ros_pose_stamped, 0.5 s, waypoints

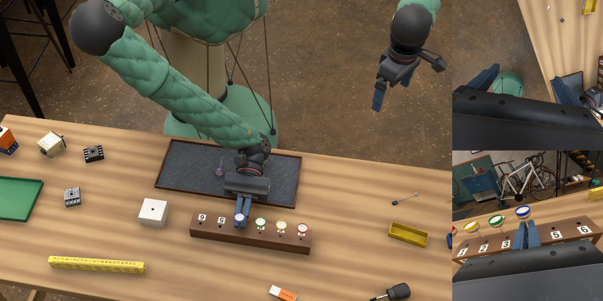R 744 -598 61, 55 -80 -22, -82 -57 0, 5. L 822 -144 234, 0 0 -100, 0 -100 0, 110. Camera 1232 -1063 1165, -47 42 -77, 69 72 -3
right_pose: {position: {x: 0.7436, y: -0.5980, z: 0.0608}, orientation: {x: 0.692, y: -0.364, z: 0.552, w: 0.290}}
right_gripper: {position: 0.0053}
left_pose: {position: {x: 0.8223, y: -0.1440, z: 0.2344}, orientation: {x: -1.000, y: 0.000, z: 0.001, w: 0.001}}
left_gripper: {position: 0.1100}

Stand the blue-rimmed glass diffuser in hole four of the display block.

right_pose: {position: {x: 0.7431, y: -0.5975, z: 0.0550}, orientation: {x: 0.694, y: -0.361, z: 0.553, w: 0.288}}
right_gripper: {position: 0.0263}
left_pose: {position: {x: 0.8225, y: -0.1441, z: 0.2342}, orientation: {x: -1.000, y: 0.000, z: 0.001, w: 0.001}}
